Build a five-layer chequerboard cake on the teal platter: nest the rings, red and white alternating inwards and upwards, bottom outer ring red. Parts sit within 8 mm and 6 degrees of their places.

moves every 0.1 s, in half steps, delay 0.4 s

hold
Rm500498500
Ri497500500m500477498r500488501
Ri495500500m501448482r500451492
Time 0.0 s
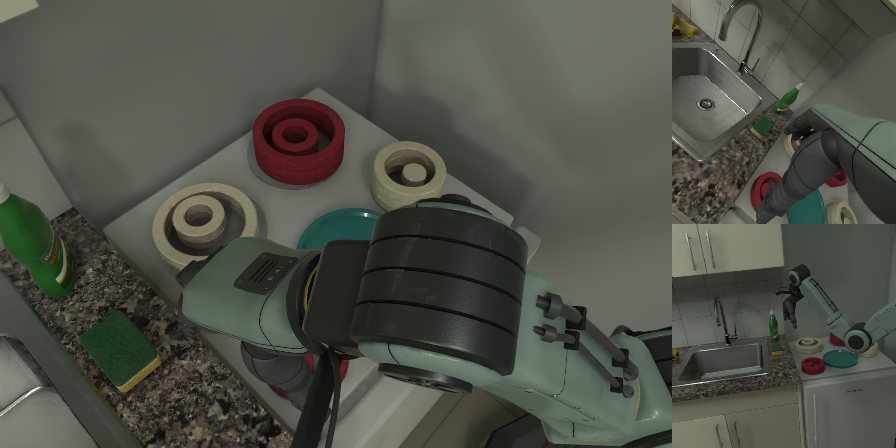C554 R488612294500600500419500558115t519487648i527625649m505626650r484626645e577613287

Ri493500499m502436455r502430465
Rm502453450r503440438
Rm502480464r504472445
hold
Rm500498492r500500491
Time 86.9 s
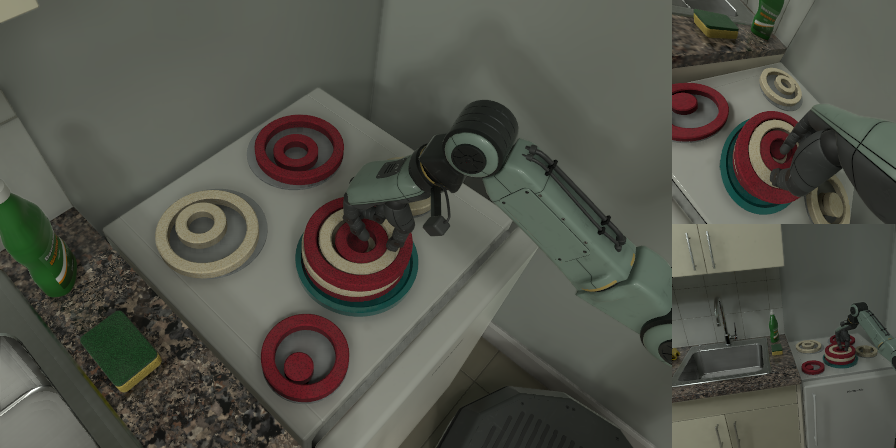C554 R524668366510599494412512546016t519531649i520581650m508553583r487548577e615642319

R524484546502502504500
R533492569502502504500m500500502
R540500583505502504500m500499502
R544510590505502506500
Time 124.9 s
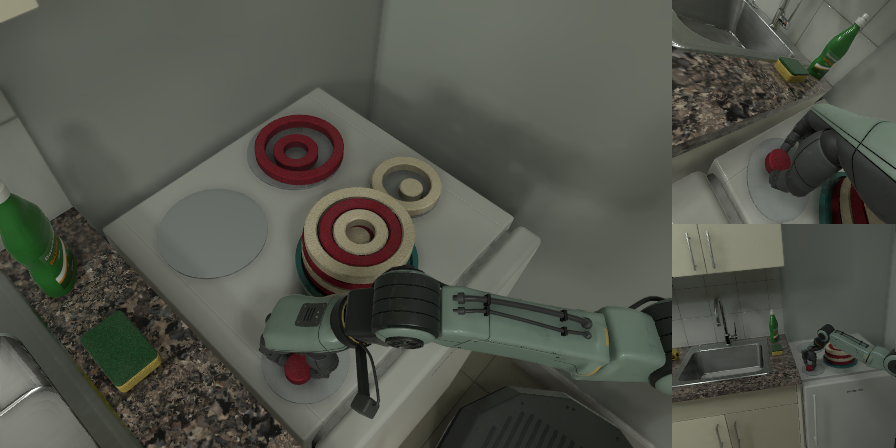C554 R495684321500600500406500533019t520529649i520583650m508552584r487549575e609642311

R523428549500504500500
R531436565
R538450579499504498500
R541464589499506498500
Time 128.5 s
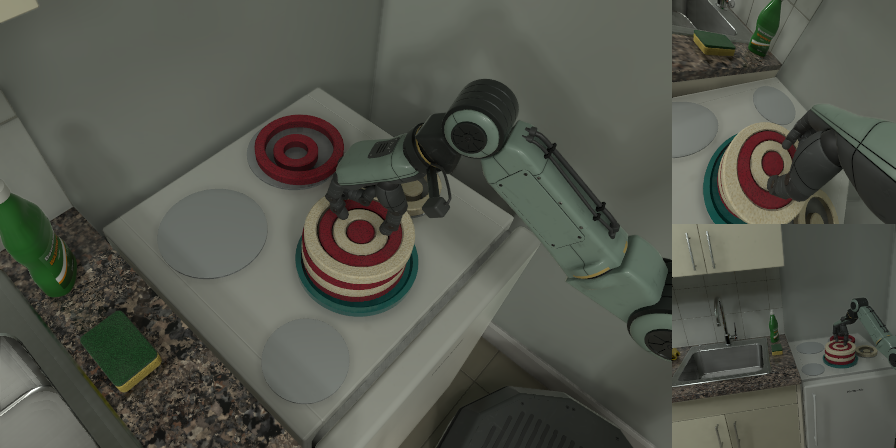C554 R519660369505600498409505542032t519521649i520592650m507552589r487549580e611641322

R504514500
R502514499
R500512500
R500508500
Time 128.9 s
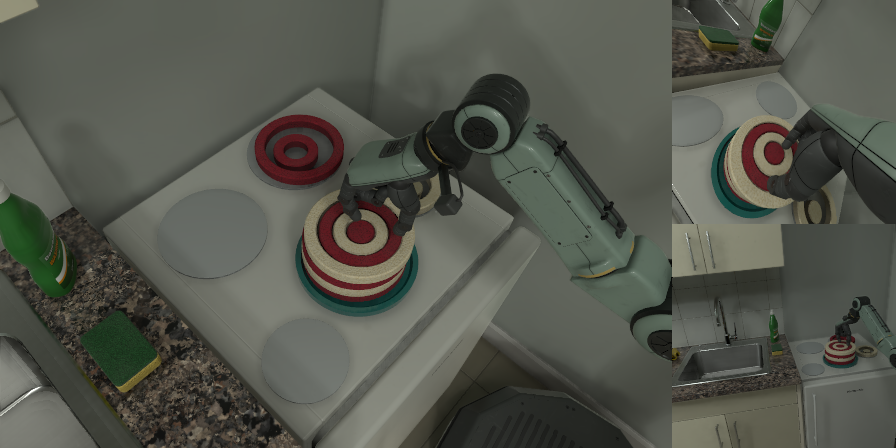C554 R524661368508600497409508542032t519521649i520592650m507552589r487549580e612642321

R500506500
R500504500
hold
Ri499500500
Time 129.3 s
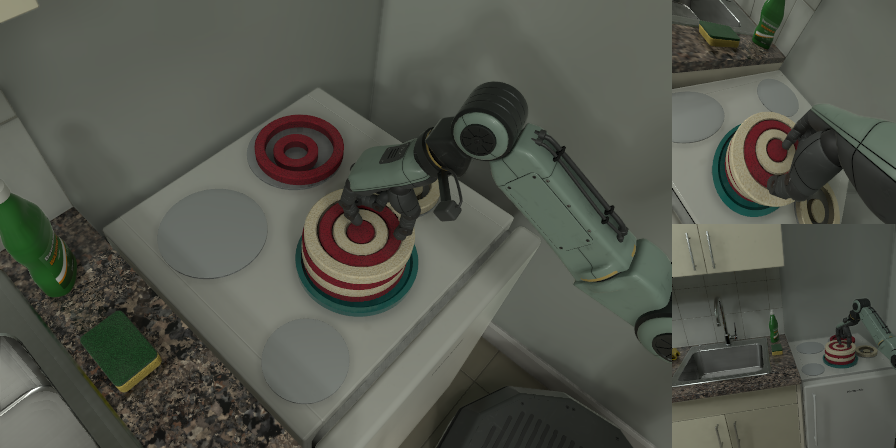C554 R524663368508600497409508542032t519521649i520592650m507552589r487549580e614642321

R500496500501500502500
R499488498502500504500
R489482501503500505500
R478478505502500508500
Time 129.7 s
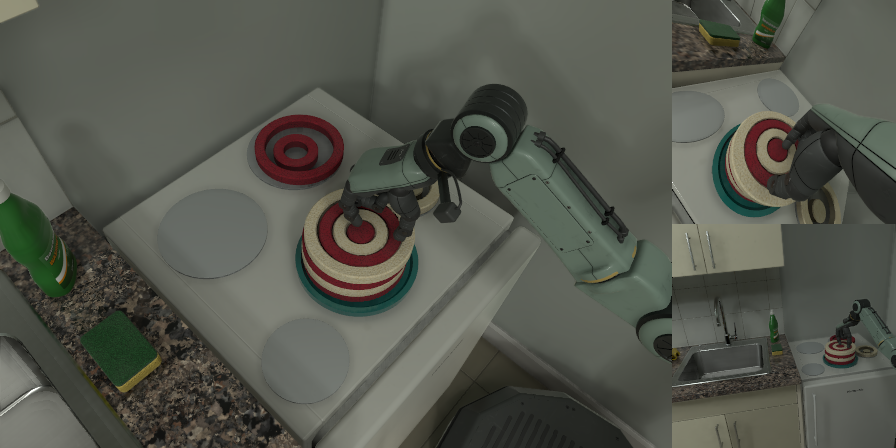C554 R524664368508600497409508542032t519521649i520592650m507552589r487549580e614642320

R468482512502500508500
R467490519504500507500
R480496513
hold
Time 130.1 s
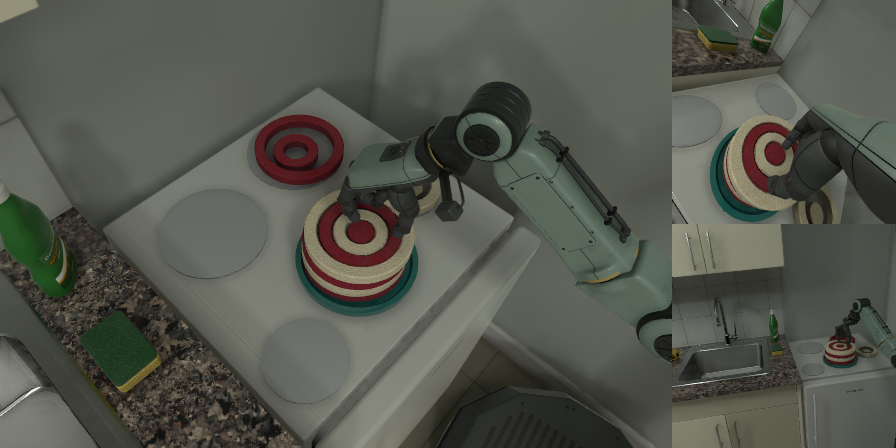C554 R521660368503600498409504542032t519521649i519592650m507552589r487549580e613642321

R500498500
hold
hold
hold
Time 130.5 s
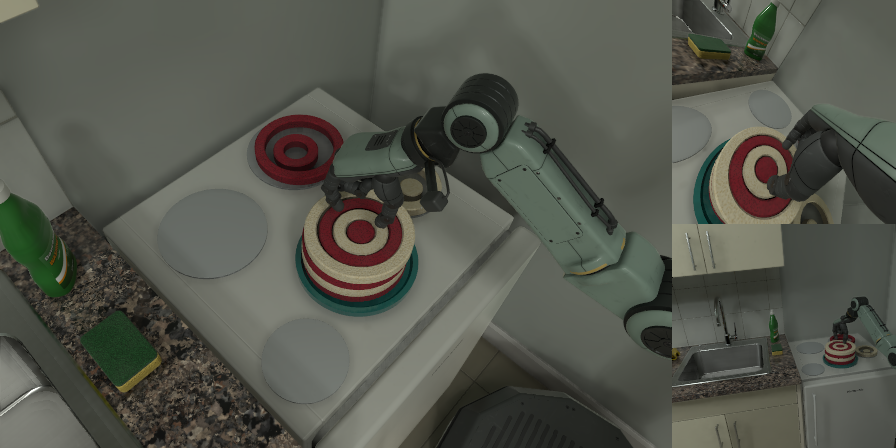C554 R516659371500600500409500542032t519521649i519592650m507552589r487549580e610641322

R499494507t500504500i500496500
R498486519t500507500i500493500
R494486537501502502500t501510500i501490500
R490490555t500501500i500496500
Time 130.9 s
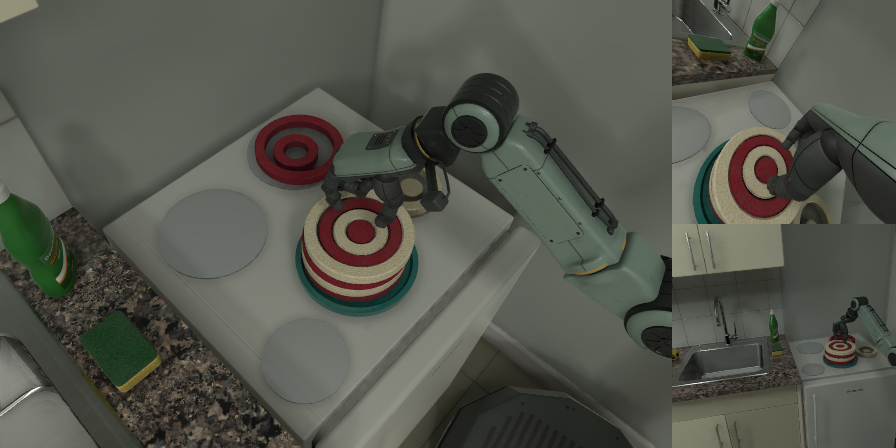C554 R516659371500600500409500542032t519521649i519592650m507552589r487549580e610641322

R488500573t500504499i500496499m500500499r500500498
R486508588501500502500t499500500i500499500m500500501r500499500
R486518595502502504500t500504500i500496500
R485528598t500503500r500500501
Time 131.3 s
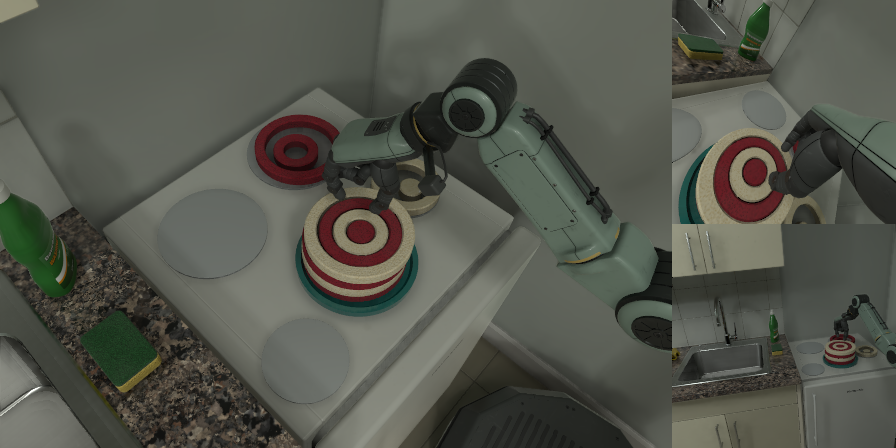C554 R515656379500600500409499542020t520529649i520584650m507552589r487549580e606640327

R486540595502502504500t500501500i500499500m500501500
R485548590503502505500t500504499i500496499m500501497r500501498
R486554579t500502500i500498500m500501500r500501500
R489556566504502503500t500503500i500497500m500500499r500500499
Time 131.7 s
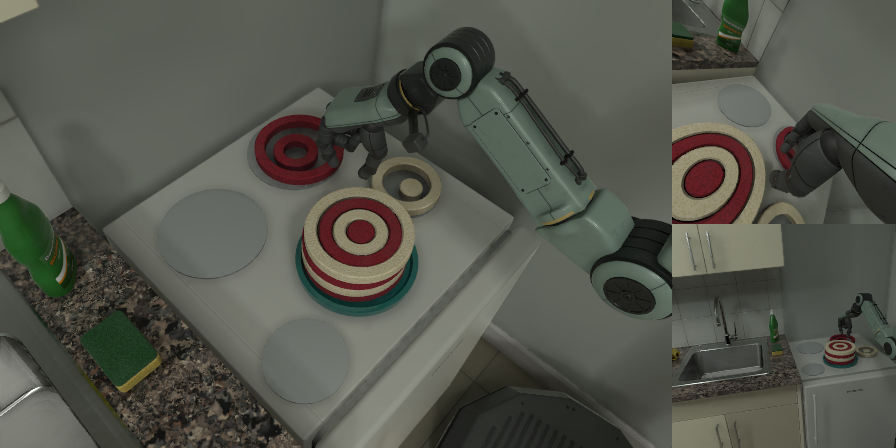C554 R512660399499600500410499543017t519531649i520581650m508552590r487548580e601636337

R492552551t500502500i500497500m500500498r500500497
R495544534504500503500t500499500i499500500m500500501r500499501
R497532520i500501500
R497518511
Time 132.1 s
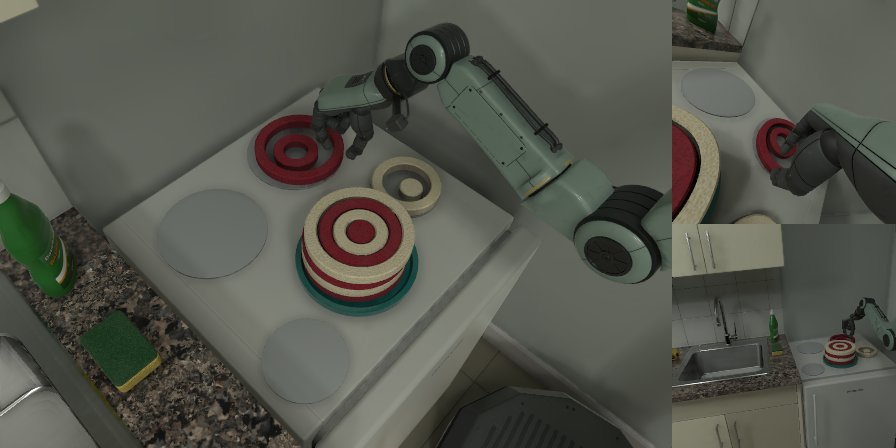C554 R509672418497600501410497544013t520534648i520579650m508553588r487549579e597632346

R498508505
hold
hold
hold
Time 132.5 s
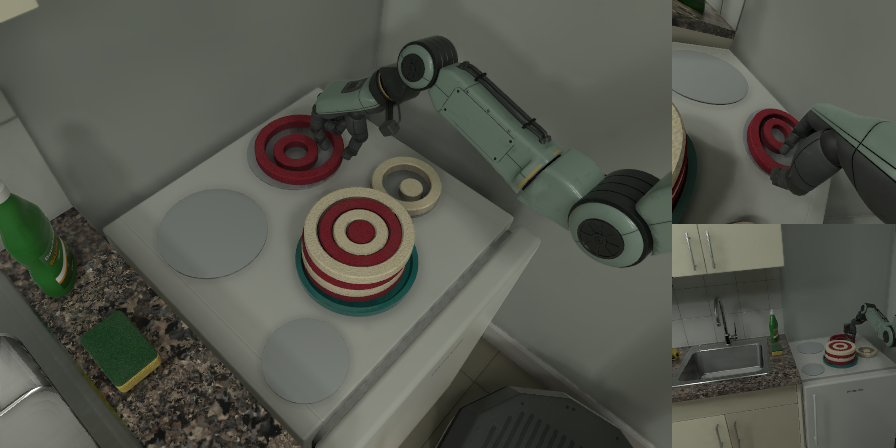C554 R508679423496600502410495544014t519533648i520580650m508552589r487548580e596630349

R499514498
R500526500
R500528500
R500522500
R500518500
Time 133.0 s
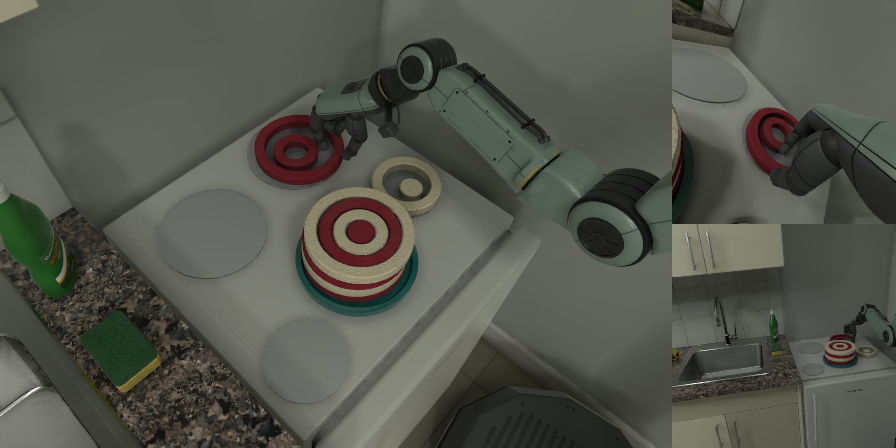C554 R508680424495600502410495544014t519533648i521580650m508552589r487548580e596630349

R500512500t500501500i500499500
R500506500t500504500i500496500
R500504500
Rt500504500i500496500
